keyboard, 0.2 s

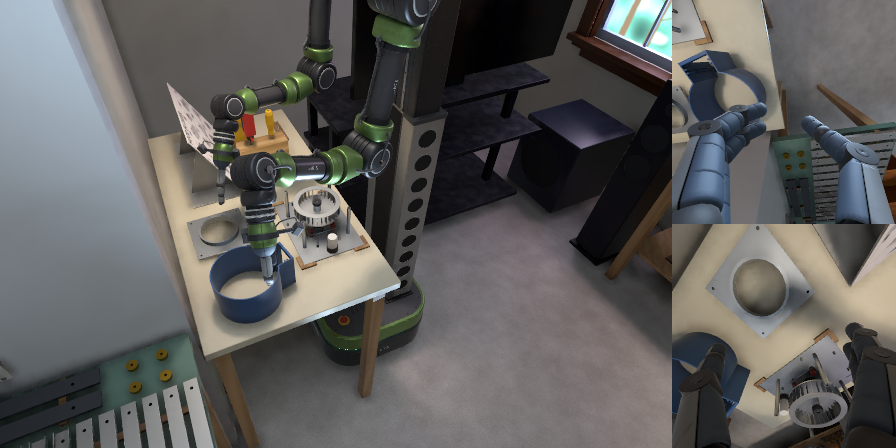R -317 877 1040, 0 100 1, 23 -1 97, 126, tips 0 -75 146, 12 74 147, -12 74 146. L -147 777 624, 0 100 0, 17 0 -99, 38, tips 0 28 145, 12 -27 146, -12 -27 147. Base. Camera 1867, 0 71 70, 100 -1 0

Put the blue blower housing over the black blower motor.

R> d11 f2 s43 q1
